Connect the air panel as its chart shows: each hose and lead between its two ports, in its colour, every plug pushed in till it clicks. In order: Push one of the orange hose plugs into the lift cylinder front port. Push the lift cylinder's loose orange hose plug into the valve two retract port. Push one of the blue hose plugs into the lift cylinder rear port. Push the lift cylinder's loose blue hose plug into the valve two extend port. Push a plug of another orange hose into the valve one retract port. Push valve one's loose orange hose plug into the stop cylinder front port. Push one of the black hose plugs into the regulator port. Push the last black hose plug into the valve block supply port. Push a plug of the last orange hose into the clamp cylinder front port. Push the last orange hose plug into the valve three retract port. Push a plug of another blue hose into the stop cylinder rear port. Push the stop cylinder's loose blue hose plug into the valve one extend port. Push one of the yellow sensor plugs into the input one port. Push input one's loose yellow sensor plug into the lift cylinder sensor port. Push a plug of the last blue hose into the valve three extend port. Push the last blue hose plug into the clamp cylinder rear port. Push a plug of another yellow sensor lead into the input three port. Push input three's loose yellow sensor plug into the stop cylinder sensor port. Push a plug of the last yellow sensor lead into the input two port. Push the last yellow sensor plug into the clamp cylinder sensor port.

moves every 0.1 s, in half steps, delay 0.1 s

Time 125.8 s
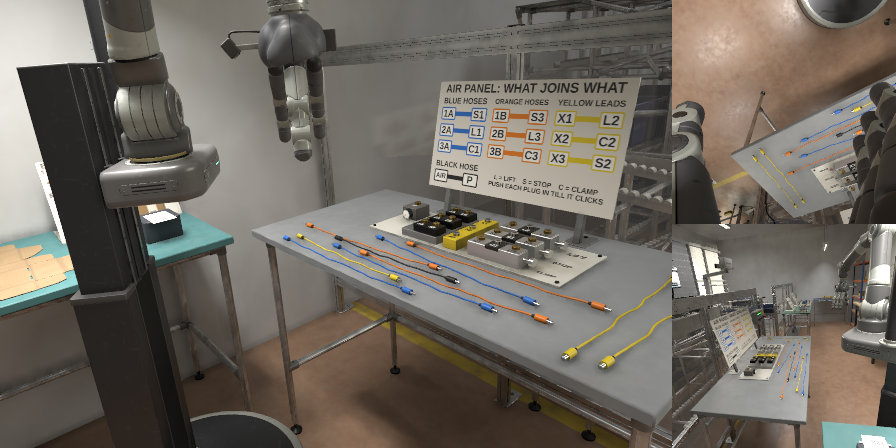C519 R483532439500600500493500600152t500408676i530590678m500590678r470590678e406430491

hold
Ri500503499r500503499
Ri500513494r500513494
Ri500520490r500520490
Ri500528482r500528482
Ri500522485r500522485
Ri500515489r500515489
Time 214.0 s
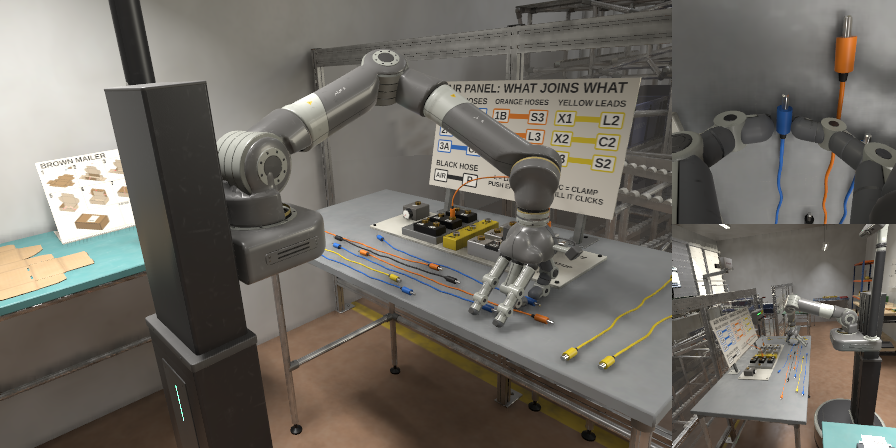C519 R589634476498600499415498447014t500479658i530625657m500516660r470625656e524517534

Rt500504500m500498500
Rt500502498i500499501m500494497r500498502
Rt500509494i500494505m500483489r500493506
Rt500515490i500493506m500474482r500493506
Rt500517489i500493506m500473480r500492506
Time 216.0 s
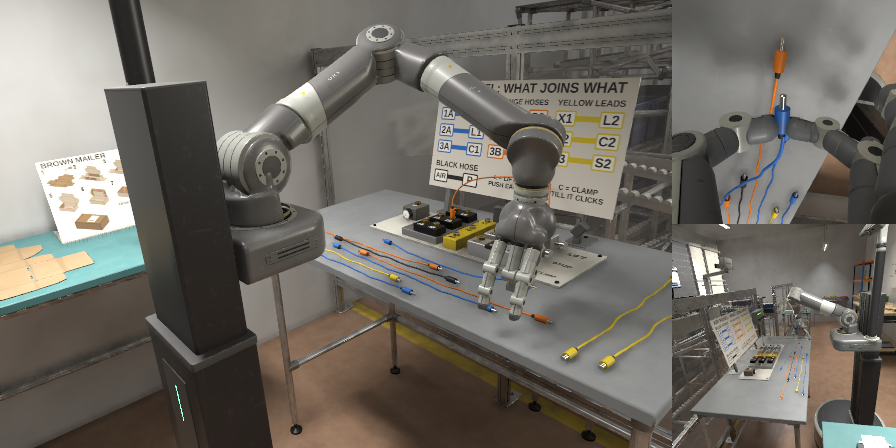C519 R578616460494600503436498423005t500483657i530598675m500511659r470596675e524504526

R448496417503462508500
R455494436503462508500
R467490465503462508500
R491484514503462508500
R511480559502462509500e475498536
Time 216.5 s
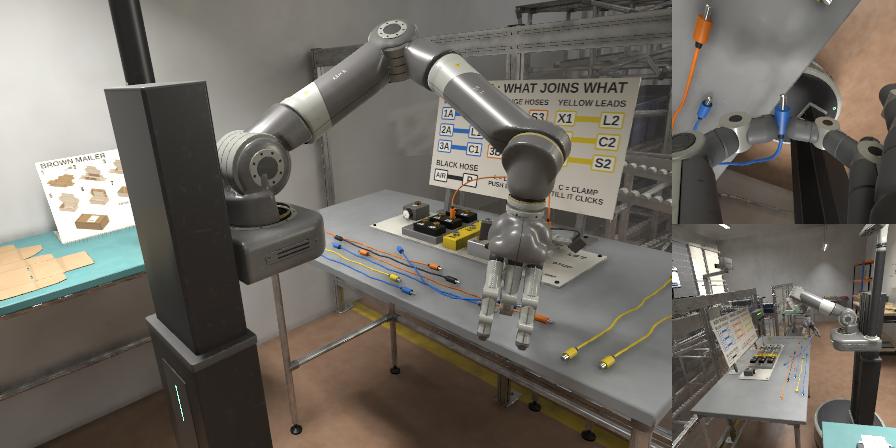C519 R565615441486599503468499405005t500483657i530598675m500511659r470596675e530503516

R526482588500462510500e467502552
R530488597500460510500e465504551
R531498599502462509500
R531504599502462509500
R531506602499462508500
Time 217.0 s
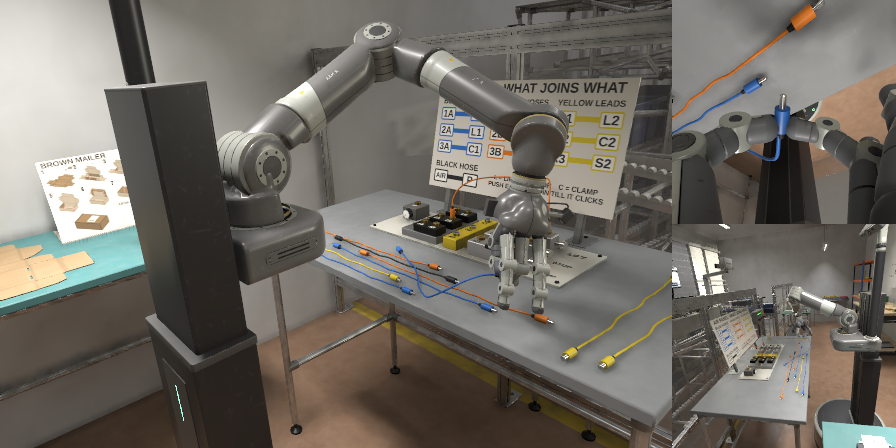C519 R571611463478598498505499400005t500483657i530598675m500511659r470596675e522503528

R531506602499462508500
R531506602499462508500
R530506600500462507500e482524533
R529508598498462507500e486528531
R528512594498464507500e492528523
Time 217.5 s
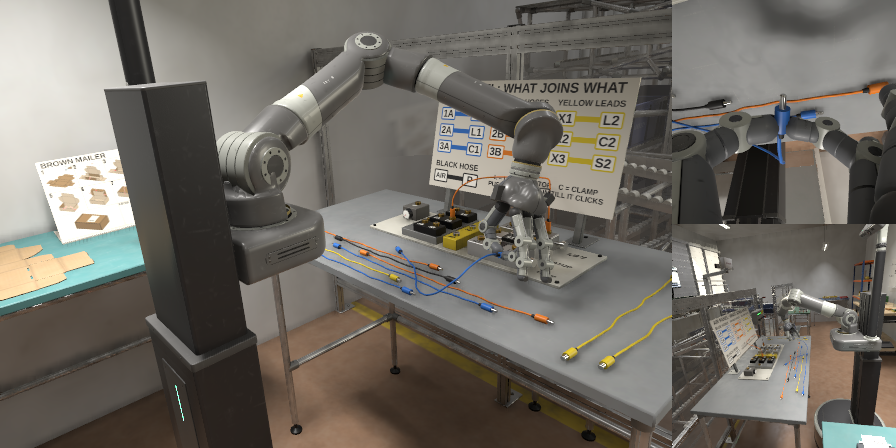C519 R579613491473595487541499409005t500483657i530598675m500511659r470596675e515508538

R525524574499472506500
R520536550500482503500
R516544528
R512544513
R511532504
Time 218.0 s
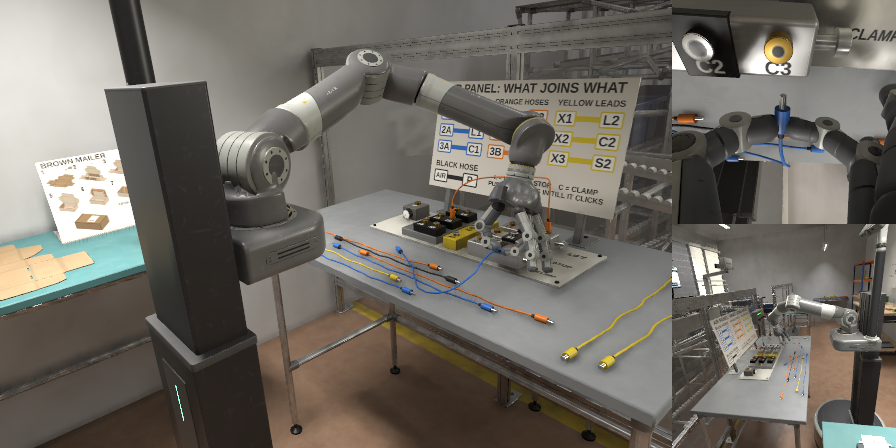C519 R586620509473594479561500421005t500483657i530598675m500511659r470596675e516517542

R508516504502500499500
R505502506503500498500
R505494506505500494500
R508486504507500490500
R510482507509500486500
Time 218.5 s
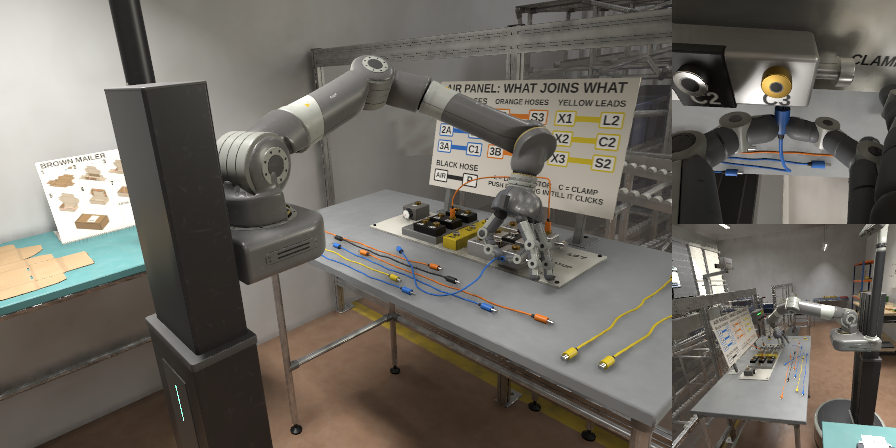C519 R588625510474595481561500421005t500483657i530598675m500511659r470596675e517519542

R513480510512500483500
R515478514514500482500
R518478514514500482500
R518482514514500482500t500518488i500499500m500471478r500499501
R515486514512500483500
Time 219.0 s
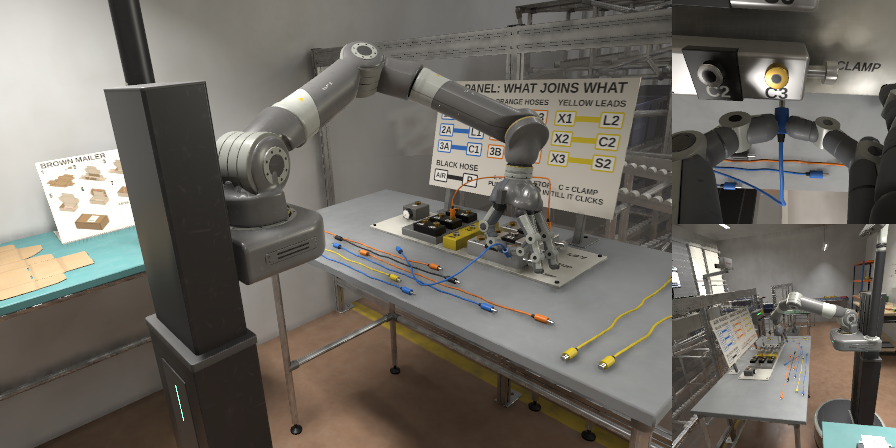C519 R591620512488599491561500421006t500482658i530598675m500512661r470596675e512511542

R514488512511500484500
R510492510509500488500i500498501
R508492507505502494500
R505482504502504496500
R502464503502508499500
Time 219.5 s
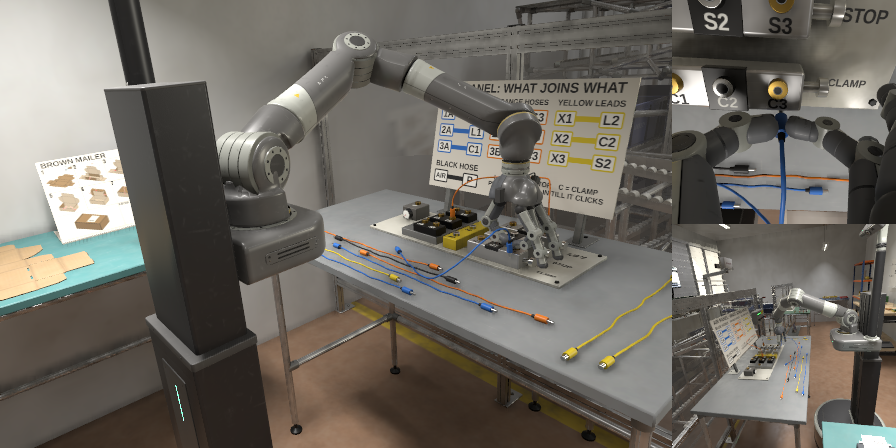C519 R594617515499600499561500421006t500482658i530596676m500511661r470595676e509506542

R505440506500522500500
R504422509498538504500e485474494
R504416512498550507500e490476490
R505416514498558507500
R508418514498560507500
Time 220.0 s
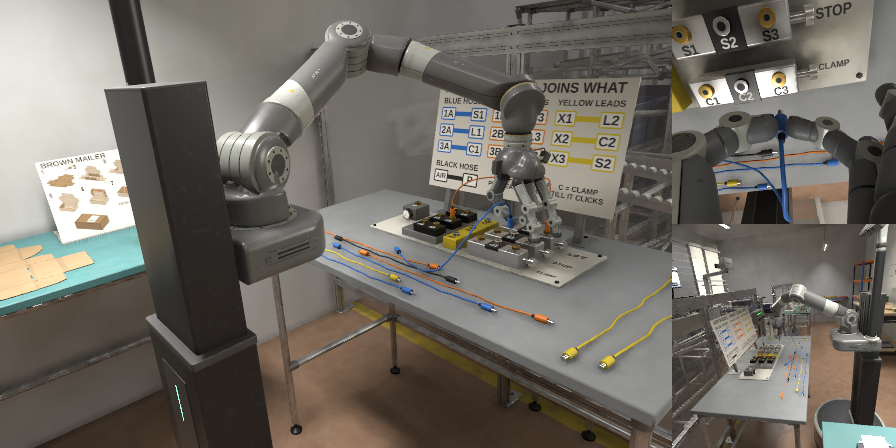C519 R595601517498600499537500407006t500482658i530595677m500511661r470595676e506500540

R509418516500560507500
R509420518500560507500
R508428524502560509500
R514448539503562508500
R520472557503560508500
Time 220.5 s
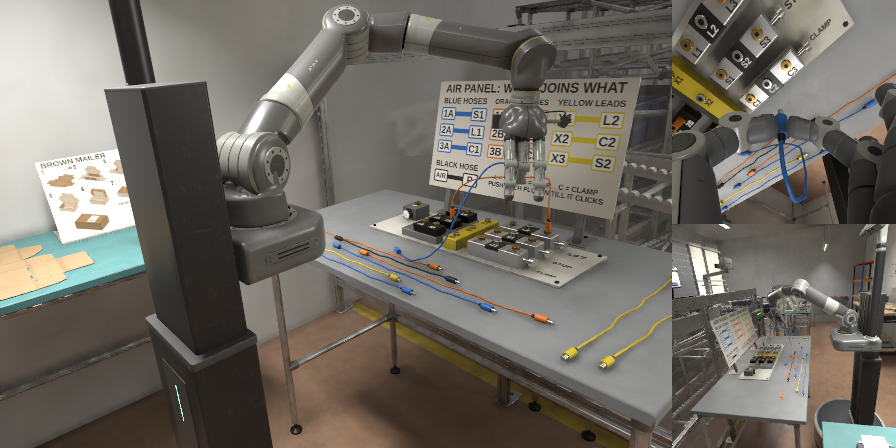C519 R597578522492600502479500402006t500482658i530595677m500511661r470595676e506492534

R524488569503560508500
R527498577505560506500
R529500578506560505500
R527502577506562505500
R526504575507562502500
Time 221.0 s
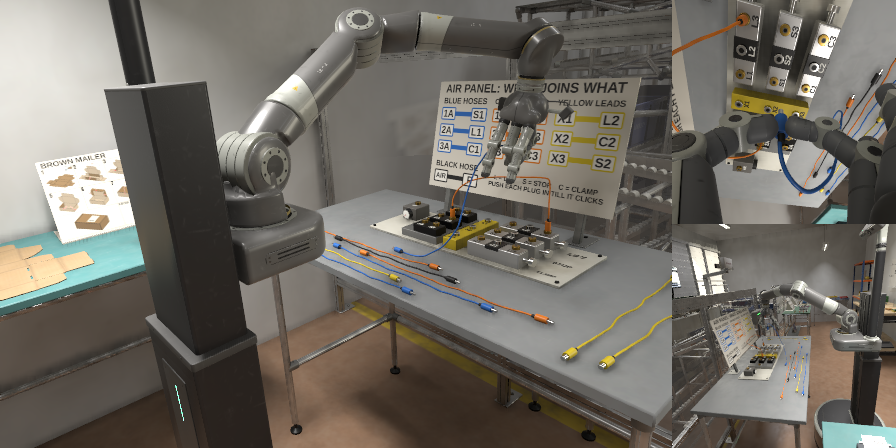C519 R603574541489599510429500430005t500482658i530595677m500511661r470595676e513496531

R524512569507560502500
R517532552508560501500
R510556533508562501500
R506572518507558500500e481522534
R503582510506552498500e481528539
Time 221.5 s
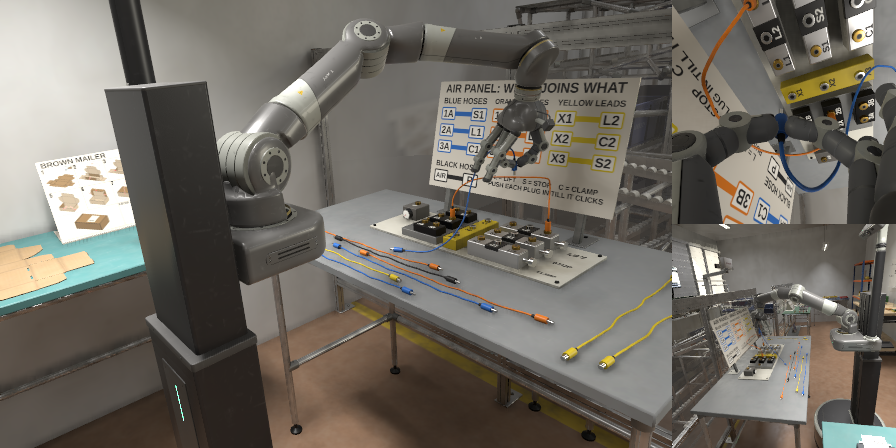C519 R609582558496598521402500482005t500482658i530595677m500511661r470595676e514502534

R502590506504538499500
R501590504502524499500
R501580504
R500564503
R500542500
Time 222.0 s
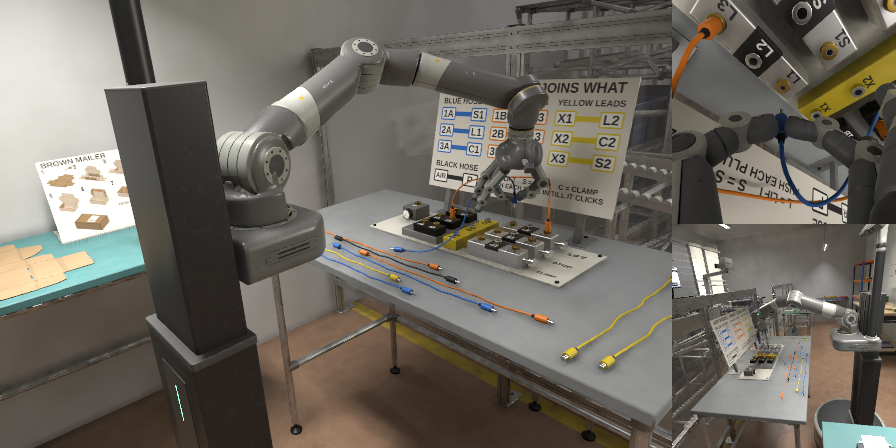C519 R610605560503597524401500513005t500482658i530595677m500511661r470595676e513511542

R500524500502500499500
hold
R500502500
hold
hold
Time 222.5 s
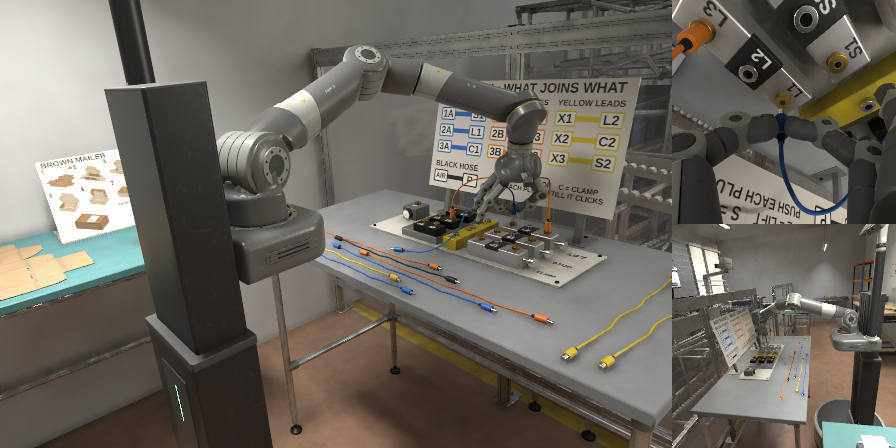C519 R610611560503597525401500513005t500482658i530595677m500511661r470595676e514514542

hold
hold
R499500498498500501500
R497504500495500504500
R497508500492500506500
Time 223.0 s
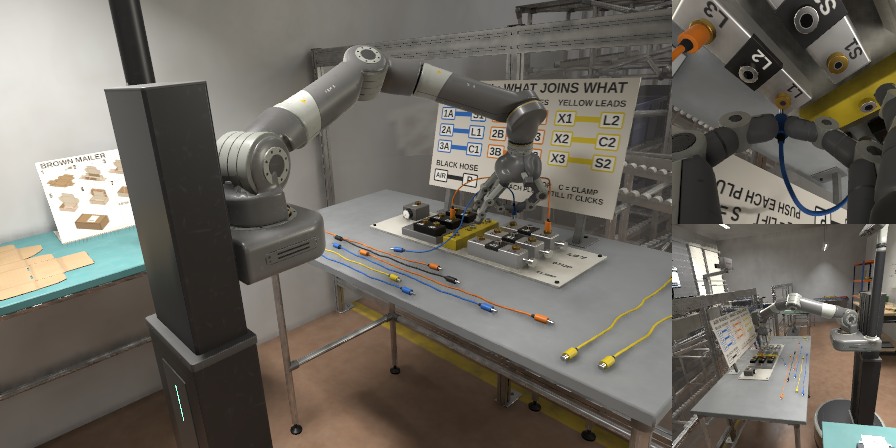C519 R610611560503597524401500513005t500482658i530595677m500511661r470595676e514514542

R498510501
R500512500
R500512497
R500512497
R500508500
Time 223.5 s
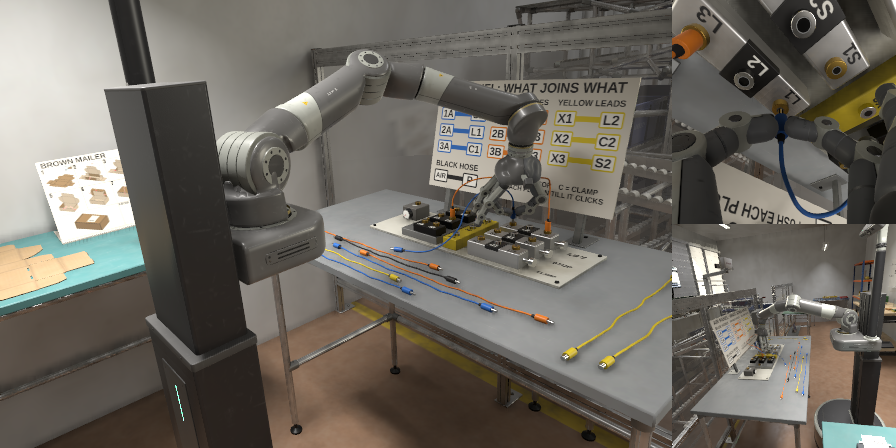C519 R610614560501598521401498513005t500482658i530595677m500511661r470595676e515517543

hold
hold
hold
R500512500
R500518500
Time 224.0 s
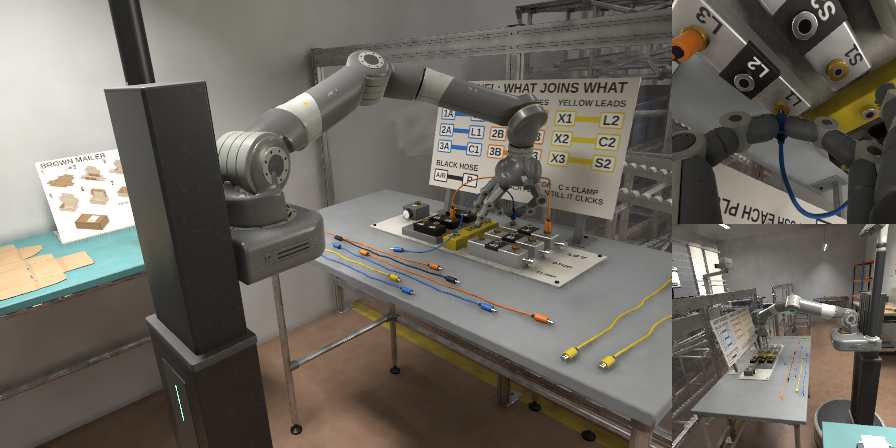C519 R610615560501598521401498513005t500482658i530595677m500511661r470595676e515517543

R500522500
R499522498
R499526498
R500528500
R500522500
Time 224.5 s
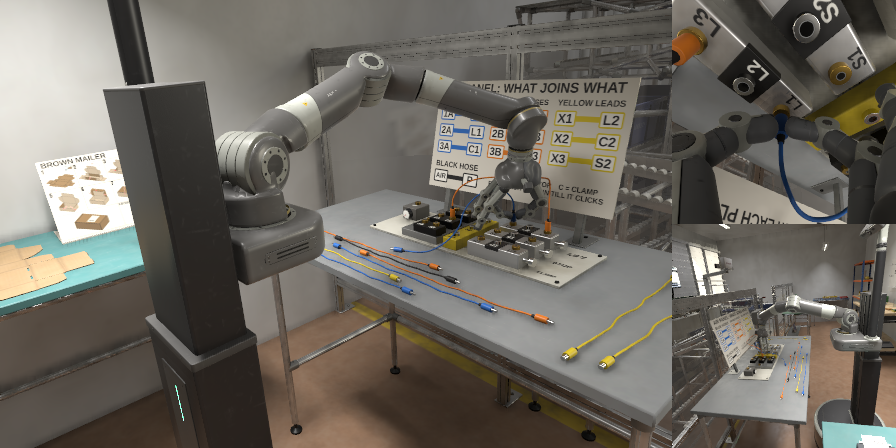C519 R610617560501598521401498513005t500482658i530595677m500511660r470595676e516518543

hold
R498510501
R498502501
R500500500
R500500500498500501500
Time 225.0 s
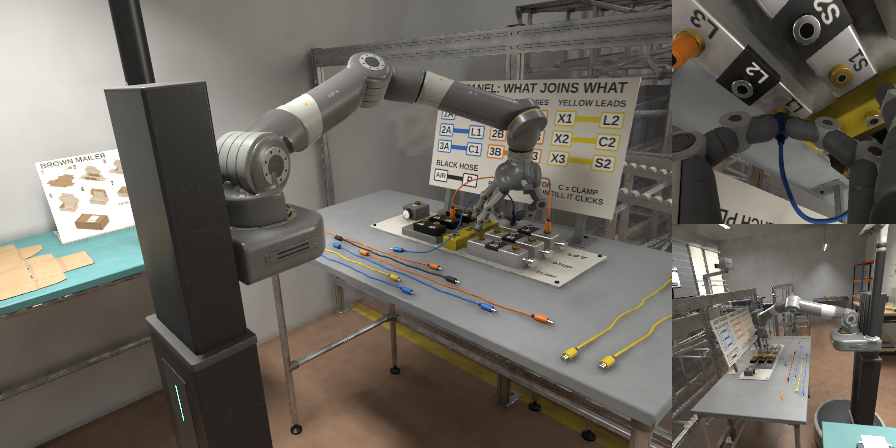C519 R610617560501598521401498513005t500482658i530595677m500511660r470595676e515518543

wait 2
Rt500510494m500484490
Rt500500499m500499500
R500500500t500498500m500501500
Rt500497500m500503500
Rt500496500m500504500
Rt500493500i500509496m500509500r500509496
Rt500496500i500517491m500507500r500517491
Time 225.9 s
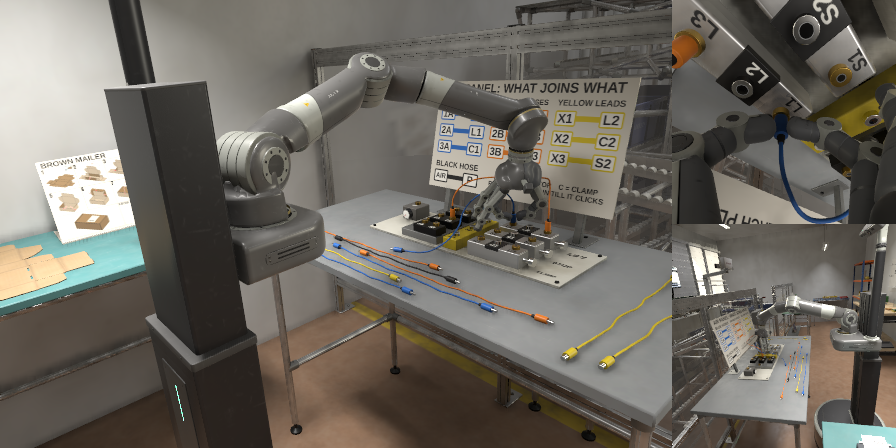C519 R610617560500598521401498513010t500480658i530595677m500513660r470595676e516518543

Rt500499500i500521487r500517490
Ri500517488r500516489
Ri500513489r500515489
Rt500501500i500509493
R500498500i500506495r500507494
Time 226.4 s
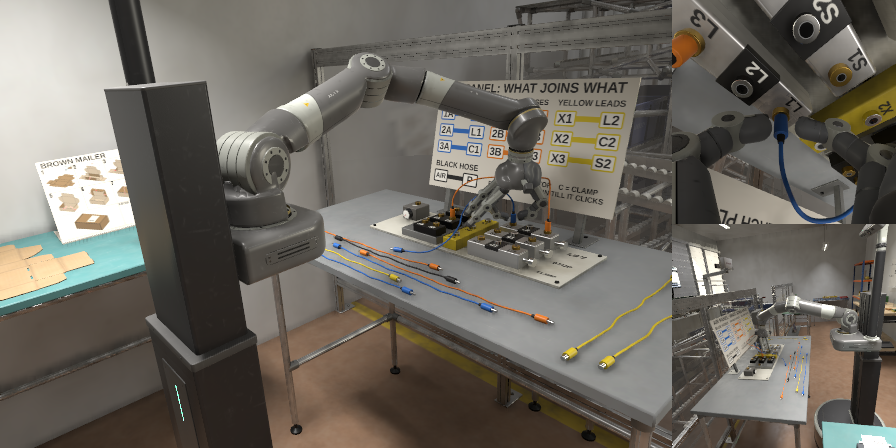C519 R610617560500598520401498513020t500477658i530618662m500520660r470617663e516518543

hold
hold
hold
R497490492t500496500m500504500
R495476484
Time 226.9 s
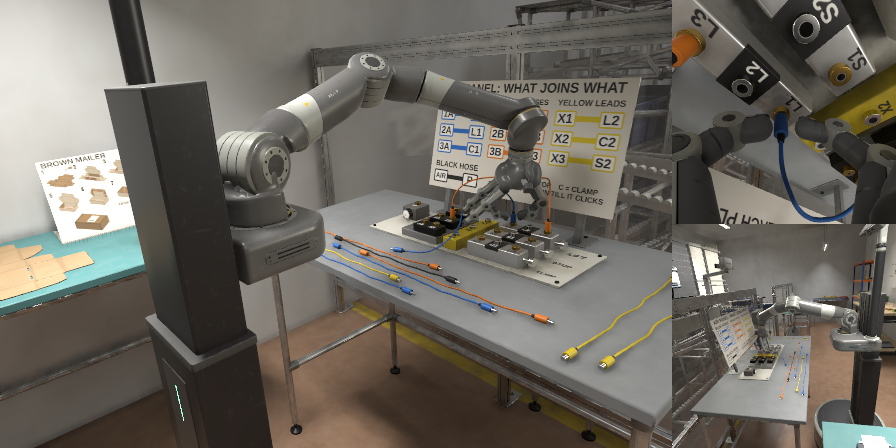C519 R610617560500598520401498513019t500477658i530624657m500520660r470624657e516518543

R487456472
R475440466
R460428470e458444504
R449422478
R444420492498496501500
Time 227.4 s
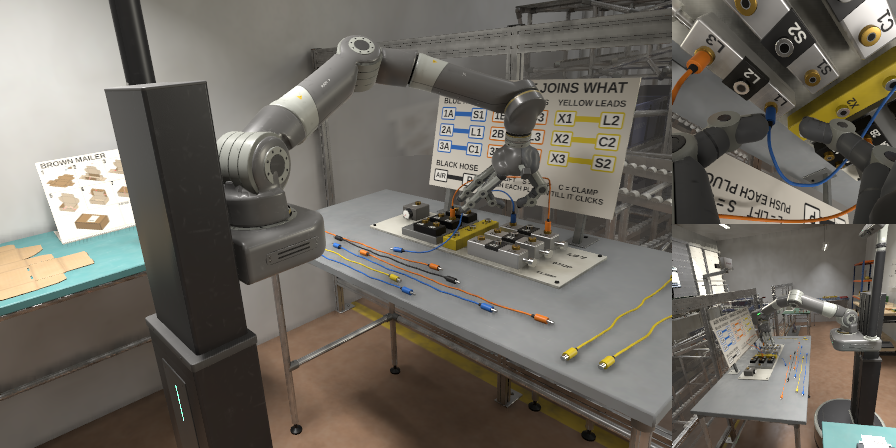C519 R604604553501598521401498513027t500474658i530624657m500524661r470624657e509507543

R444418499497490502500
R451416501494482502500
R458418504494476502500
R449434505494470502500
R436452505494468502500
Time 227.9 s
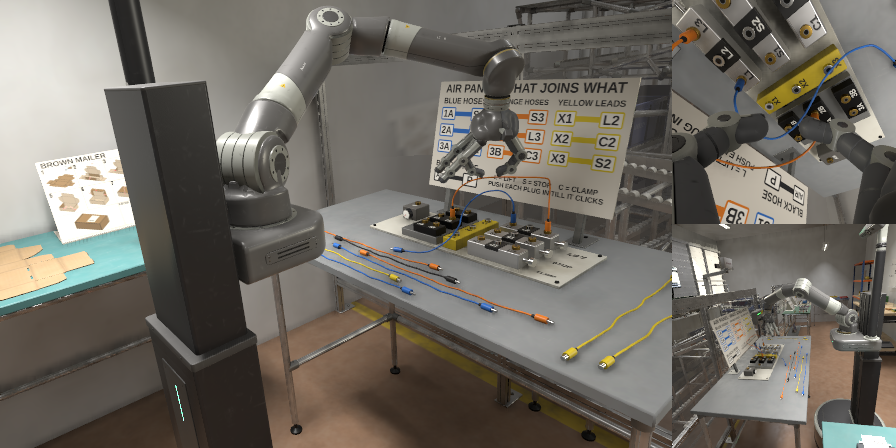C519 R590581552499598518400498501027t500474658i530624657m500524661r470624657e495491541

R417474509493466500500
R404490512493466500500e418476511
R398498511493466500500
R397502509494466499500
R403510507493466498500
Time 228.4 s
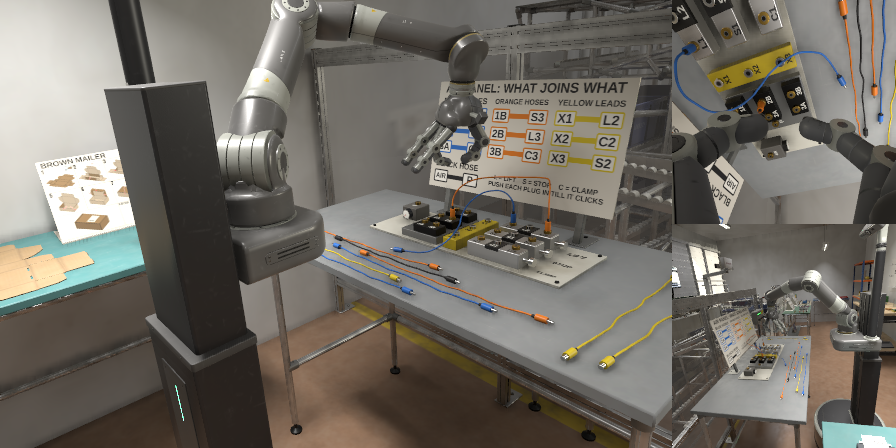C519 R567574554495599512405498470027t500473658i530624657m500524661r470624657e475482542

R412522509492468499500
R429546508492468499500
R445568506494466499500
R458584504496466498500
R465592503495468496500e478538534
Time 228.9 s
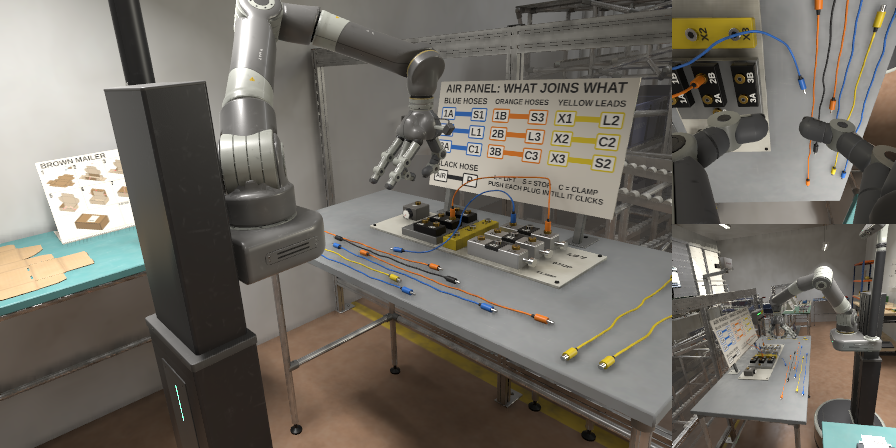C519 R545584556495600504419498441027t500473658i530624657m500524661r470624657e457481543

R466596505495468496500e480544537
R466596505496468495500e482542533
R468590501496472495500e483538528
R473578500498478497500e486536525
R481556502500486497500
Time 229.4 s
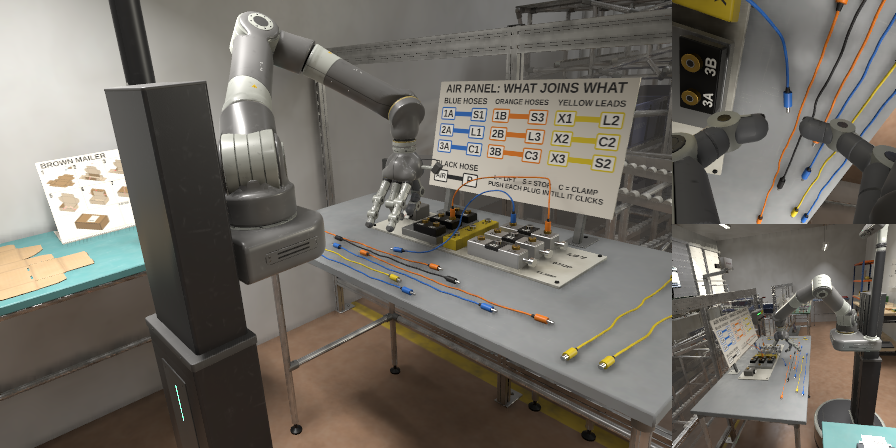C519 R536610557497600499441498420027t500473658i530624657m500524661r470624657e452492552

R488534501500494497500
R493516500
hold
hold
hold
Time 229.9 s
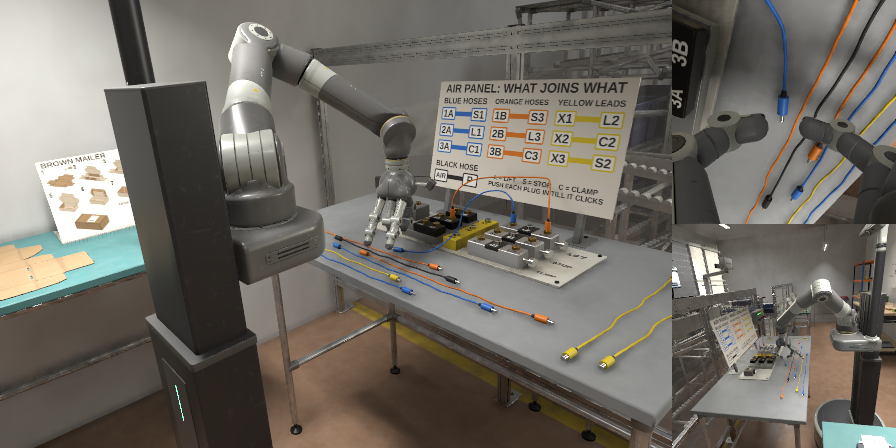C519 R533619557499600498446498416027t500473658i530624657m500524661r470624657e451496555

R500518500t500503500m500498499
R500540500500502500500t500507498i500498502m500492496r500497503
R500554500500504500500t500505500i500501499m500496500r500501500
R500556500t500504499i500499501m500494498r500499501
R502544499t500509496i500496503m500487494r500495504
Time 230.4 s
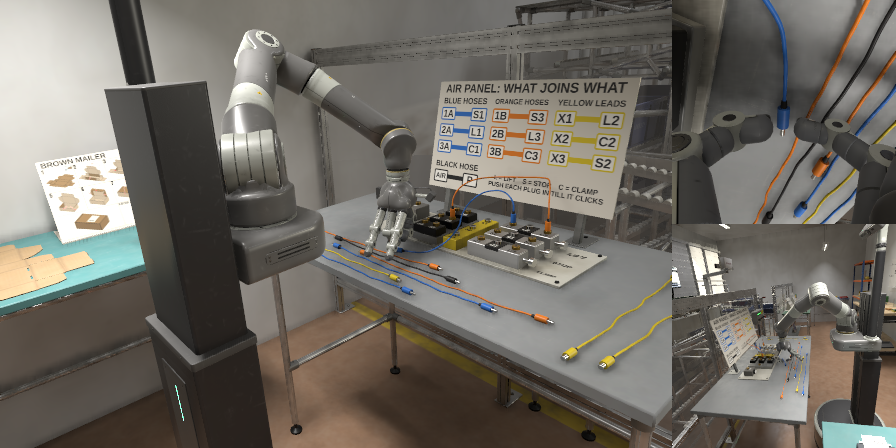C519 R533629557499600498445498417018t500478657i530624658m500519659r470625657e453500557

R500526500t500499500i500501499m500498500r500500499
R500510500t500504498i500499500m500492497r500501499
Rt500497503i500504497m500507505r500505495
Rt500497503i500506494r500506494
Rt500496503i500505495m500509505r500507493
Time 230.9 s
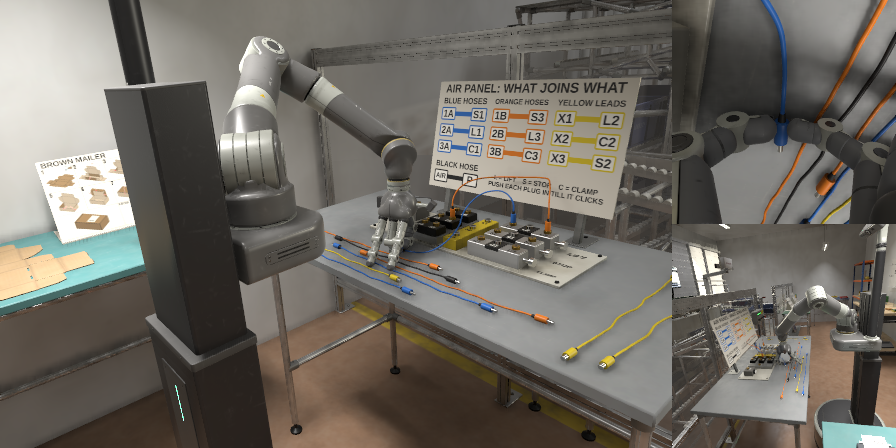C519 R533633557499600498445498417011t500481657i530620661m500515658r470618663e455504559

Rt500498501i500508493m500503501r500509492
Rt500498501i500506493r500509491
Ri500507493r500507494
Rt500504501i500502497m500495500r500503497
Rt500505500i500502498r500502498
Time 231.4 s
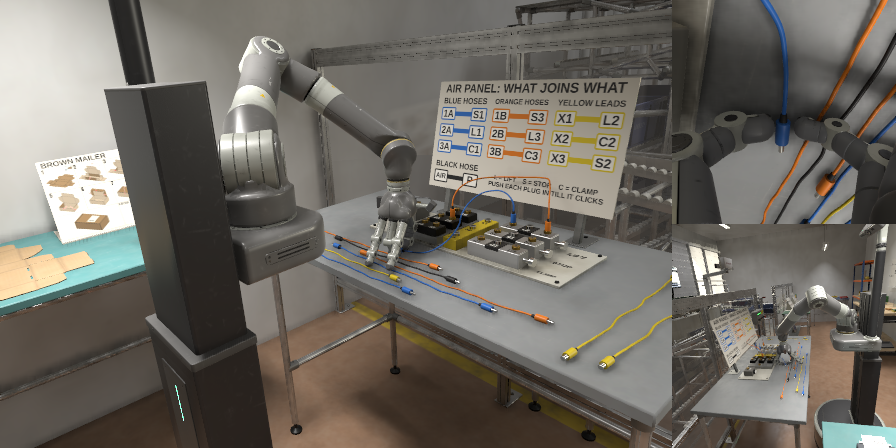C519 R533634557499600498445498417017t500479658i530623658m500519660r470623658e455504559

Ri500502498m500494500
R499502498t500504500m500494500
Rt500502498m500494497r500502498
Rt500510494i500499500m500483489r500499500
Rt500517489i500496503m500473481r500496503
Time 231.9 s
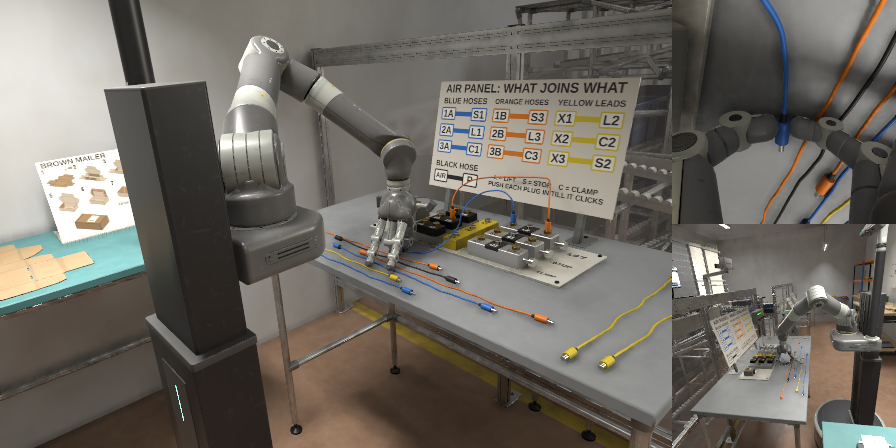C519 R533633557499600499445498417008t500483658i530621660m500514661r470621660e455504559

Rt500518488i500493506m500471479r500493506
Rt500517489i500492506m500472480r500492506
Ri500492506m500472481r500493505
Rt500517490i500492506r500493505
Rr500492505
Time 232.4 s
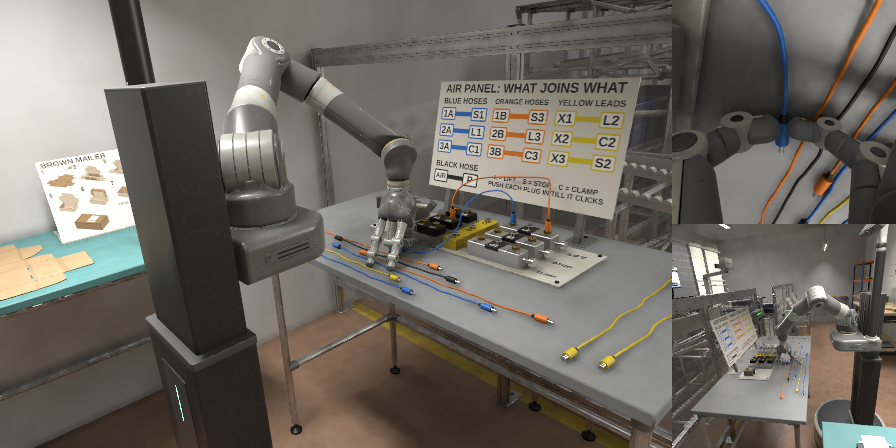C519 R532633556498600497445497417005t500484657i530617664m500513659r470615665e455504559

hold
R502500503t500518489i500492506m500471480r500492505
R502484503502502499500r500492505
R501464502502506499500
R498442501498520497500r500492505e471472484
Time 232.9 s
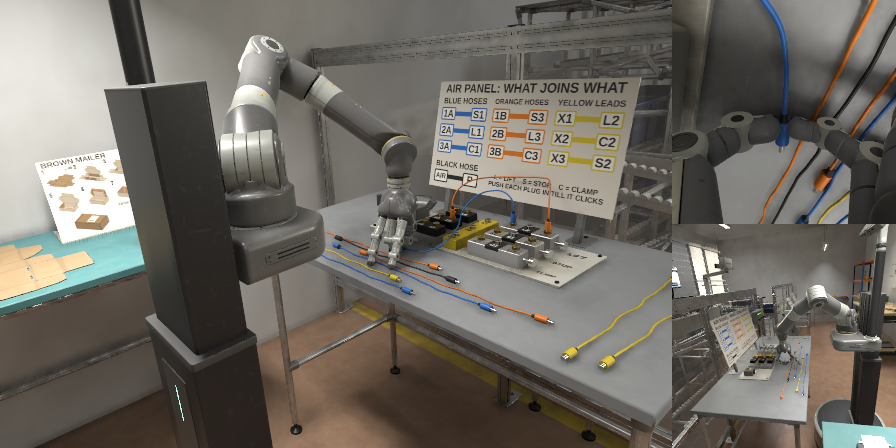C519 R533631557498600497443496418005t500485657i530610669m500513660r470607670e455503559

R500424503496534495500r500493504e458470481
R500418507495546494500
R502420506491556492500
R503420508490562493500r500497501
R503420508491562494500
